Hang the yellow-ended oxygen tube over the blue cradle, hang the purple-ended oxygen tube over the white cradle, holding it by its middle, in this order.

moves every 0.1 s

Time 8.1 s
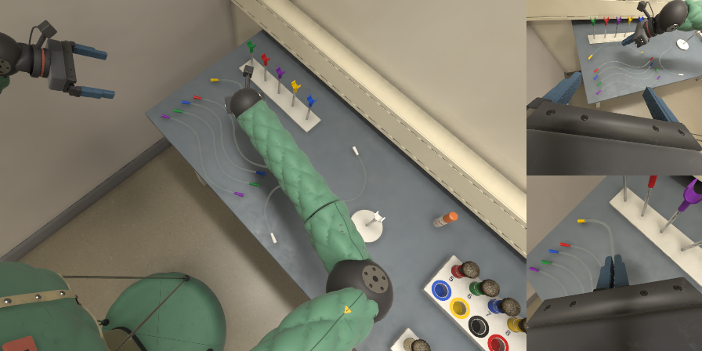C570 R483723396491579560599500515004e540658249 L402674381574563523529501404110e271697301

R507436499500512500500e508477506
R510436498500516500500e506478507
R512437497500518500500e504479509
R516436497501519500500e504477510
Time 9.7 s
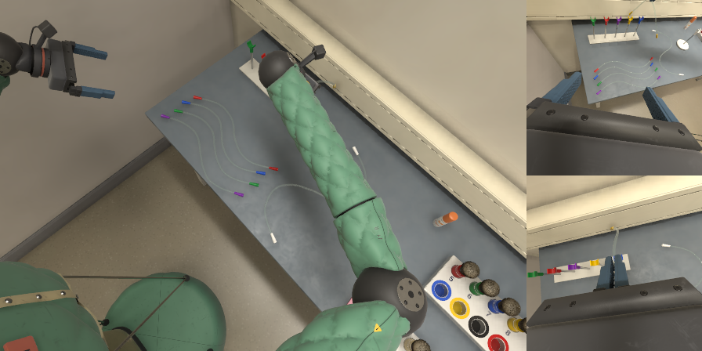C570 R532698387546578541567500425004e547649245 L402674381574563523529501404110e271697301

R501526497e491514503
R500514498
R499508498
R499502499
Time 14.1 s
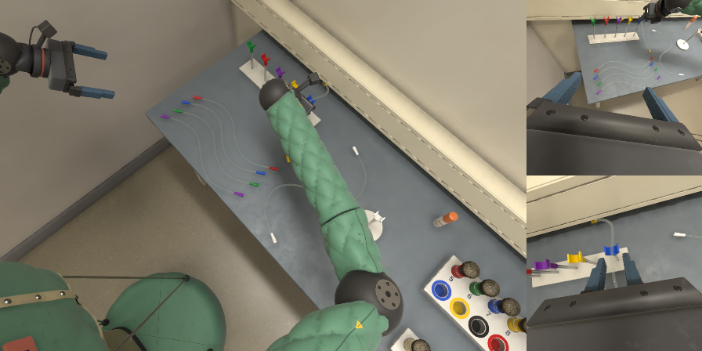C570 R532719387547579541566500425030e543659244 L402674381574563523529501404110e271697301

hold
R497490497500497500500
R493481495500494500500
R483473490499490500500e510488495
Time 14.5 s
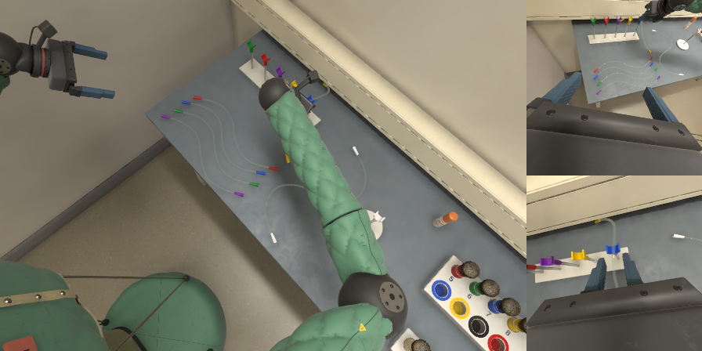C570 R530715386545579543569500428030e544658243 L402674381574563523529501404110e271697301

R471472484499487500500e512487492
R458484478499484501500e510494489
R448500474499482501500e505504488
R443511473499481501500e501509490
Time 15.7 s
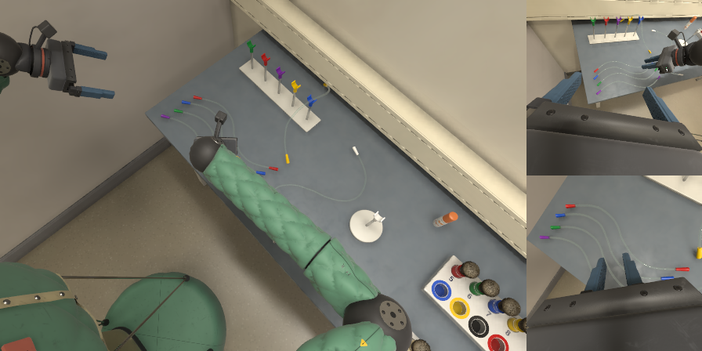C570 R464727359502582557600499498031e546664234 L402674380574563523529501404110e271696301

R457525487499485501500e488510510
R469519490499489500500e490507509
R479513494500492500500e493505508
R488507496500495501500
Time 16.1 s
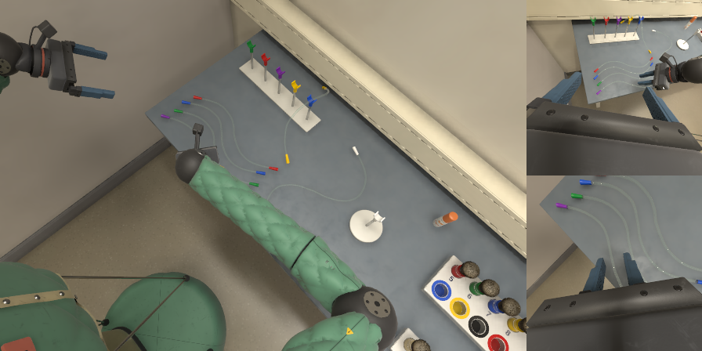C570 R449737355491582556599499516033e542667237 L402674381574563523529501404110e271697301

R494504497
R498500499500499500500
R499499499
hold
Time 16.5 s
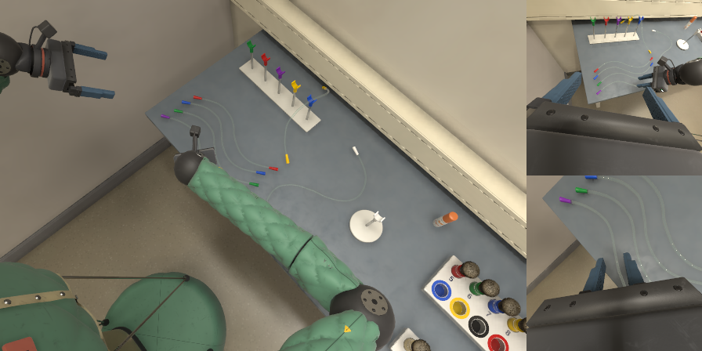C570 R447738355490583555598500519033e541668238 L402674381574563523529501404110e271697301

hold
R499507502500500500493
R498516505
R498520506
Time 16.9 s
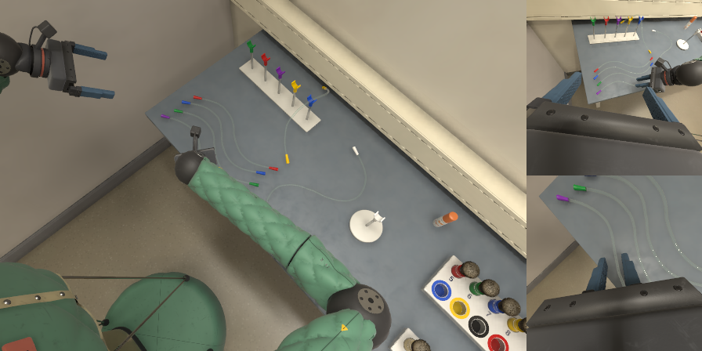C570 R447742356489583555598500519026e540670238 L402674380574563523529501404110e271697301

R498520506
R498517504e491506505
R499511502
R500505500
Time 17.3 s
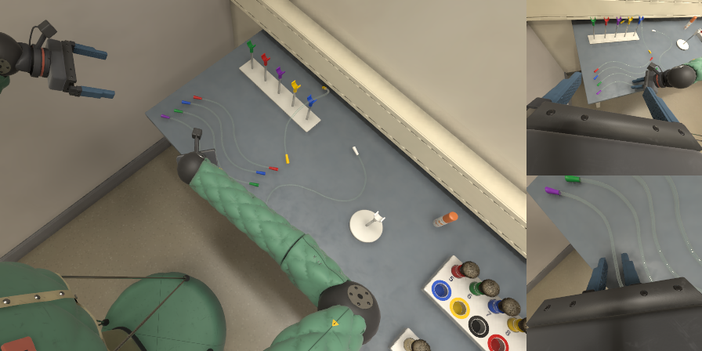C570 R446749359490583555598500519026e536673240 L402674381574563523529501404110e271696301

hold
hold
hold
R499499499500500500474
hold
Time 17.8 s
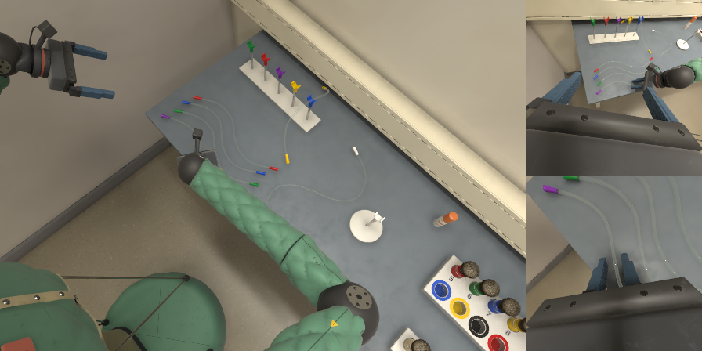C570 R447750359489583555598500519026e536673240 L402674381574563523529501404110e271696301

hold
hold
hold
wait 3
R500491499
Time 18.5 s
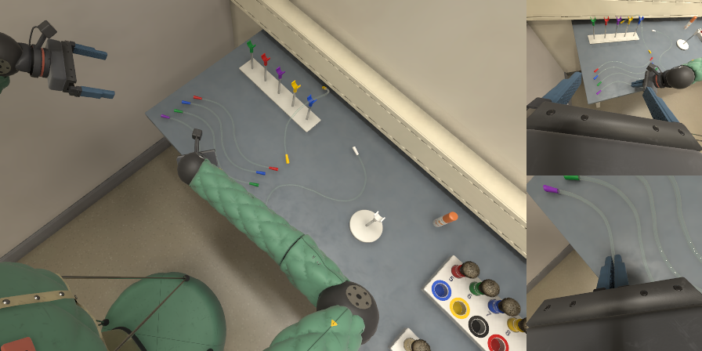C570 R446750359489583555598500519003e536673240 L402674381574563523529501404110e271696301

R500482499
R500467499e508484506
R501455498e511477508
R502445498e513472509
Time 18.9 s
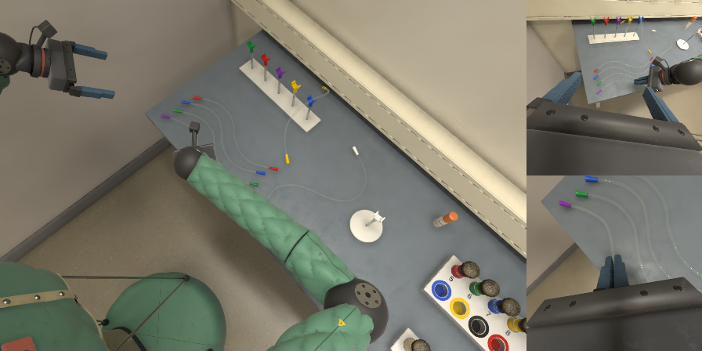C570 R446737359490583555598500519003e540667241 L402674381574563523529501404110e271697301

R503439498500501500500e514470508
R506439496500504500500e513472506
R512438494500509500500e512475503
R520441490500512500500e514477497
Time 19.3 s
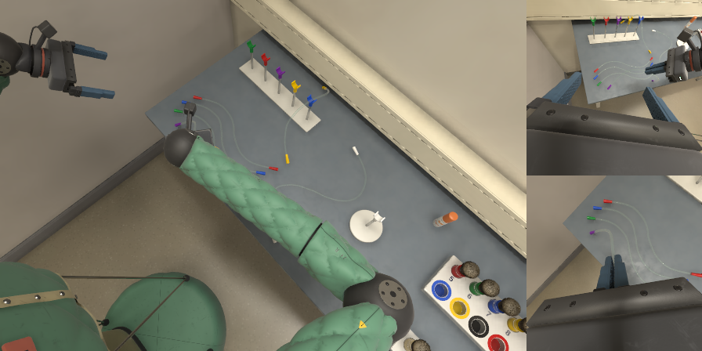C570 R450711357493583556599500512003e546655242 L402674381574563523529501404110e271697301

R528447487500512500500e517477491
R539455481500513500500e521478481
R546466477500513500500e522483472
R551477474500512500500e522488464
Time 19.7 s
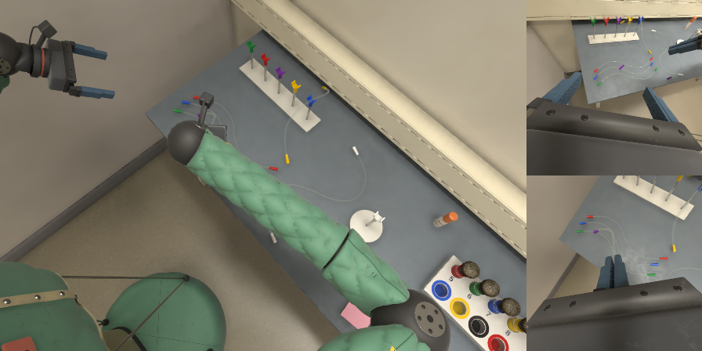C570 R465692350504583556600500492003e556646233 L402674381574563523529501404110e271697301

R555485473500513499500e522490460
R558491472500513499500e520493456
R557496472500513500500e518495454
R558499471500513500500e516495452
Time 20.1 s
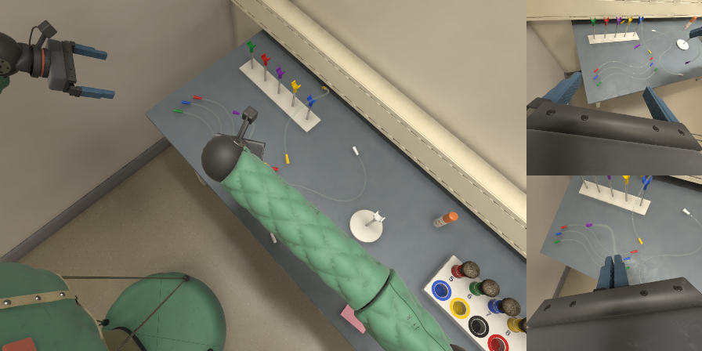C570 R490687337515583554596500473003e564642212 L402674380574563523529501404110e271697301

R556499471500513500500e513494455
R557499471500513500500e511493455
R558499471500513500500e510492455
R558499470500513499500e508492456
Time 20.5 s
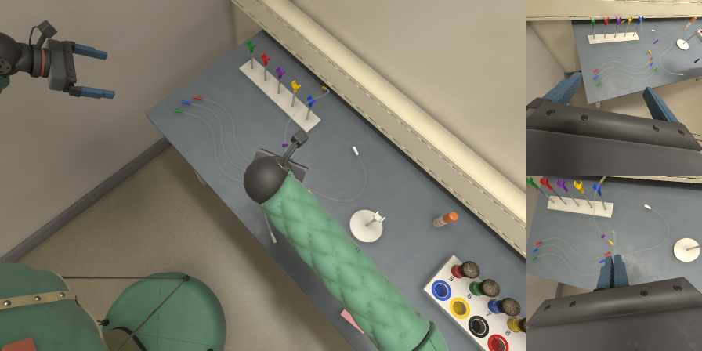C570 R515688325525583550589500455003e570639191 L402674380574563523529501404110e271697301

R557498471500513499500e505494459
R557498471500513500500e504493459
R557499470500513500500e503491460
R557501470500513500500e501492463
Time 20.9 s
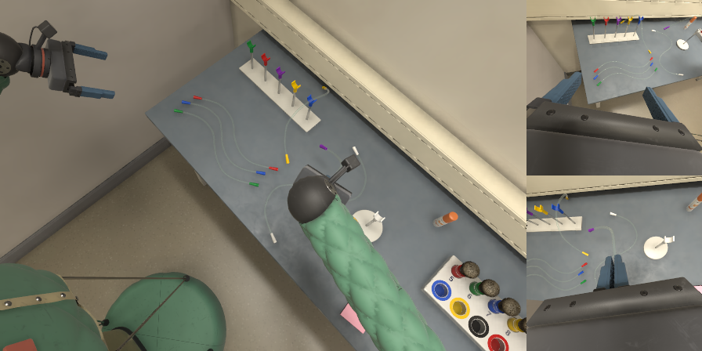C570 R540688312534583545579500439003e571635172 L402674380574563523529501404110e271697301

R558502470500513499500e500492465
R557505470500513499500e498496468
R554510472500513500500e497499472
R541524478500510500500e496506481
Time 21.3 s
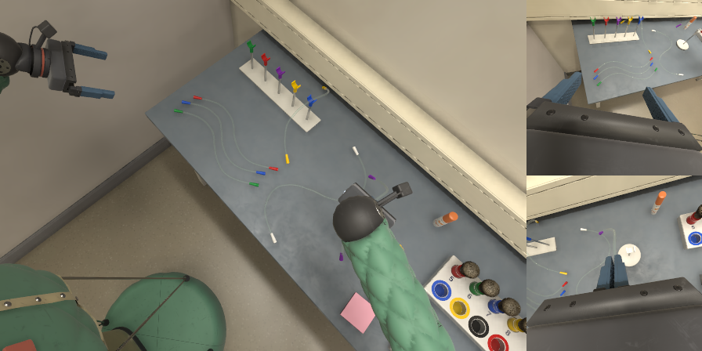C570 R564690299542583537566500425003e570633157 L402674380574563523529501404110e271697301

R526535485501507500500e495513491
R513533492e496513498
R504525497500501499500e498509503
R500514499e499507505
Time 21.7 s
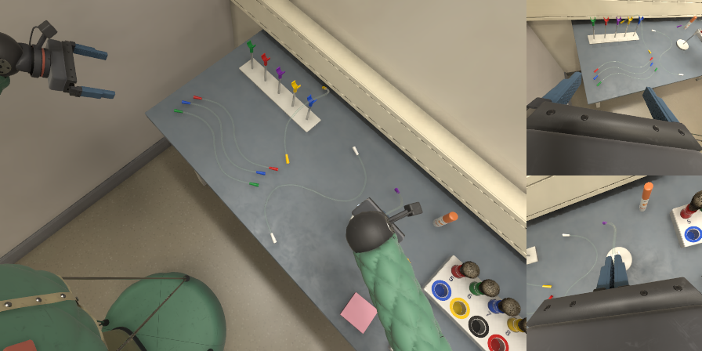C570 R572704295545582534561500421003e569637154 L402674380574563523529501404110e271697301

R498507499500500500500
R498503499
R499500499
hold
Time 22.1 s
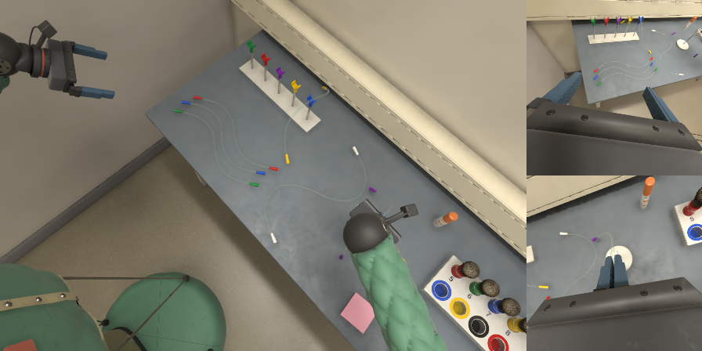C570 R571707295545582534561500420003e568638154 L402674380574563523529501404110e271697301

hold
hold
hold
hold
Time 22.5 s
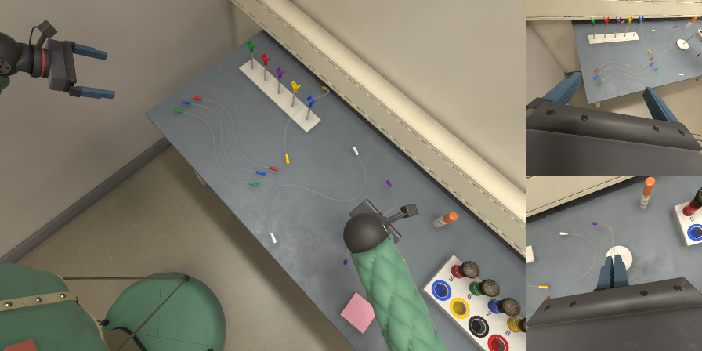C570 R571707295545582534561500421003e568638154 L402674380574563523529501404110e271697301

hold
hold
hold
hold
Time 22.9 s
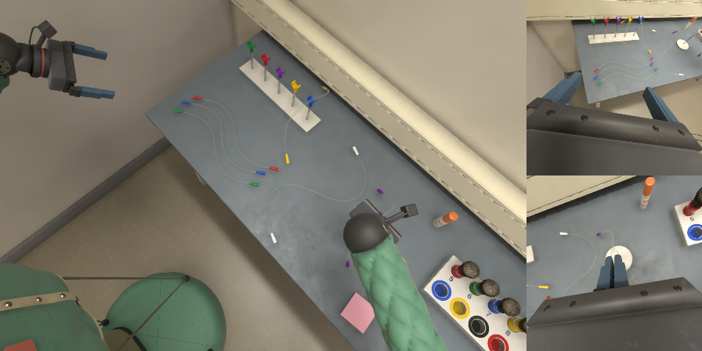C570 R571707295545582534561500421003e568638154 L402674380574563523529501404110e271697301

hold
hold
hold
hold
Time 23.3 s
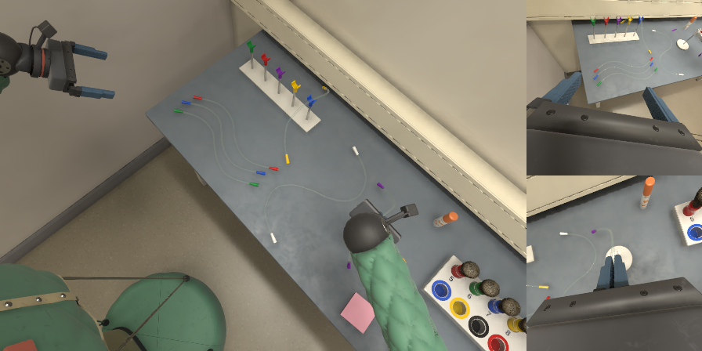C570 R571707295545582534561500421003e568638154 L402674380574563523529501404110e271697301

hold
hold
hold
hold
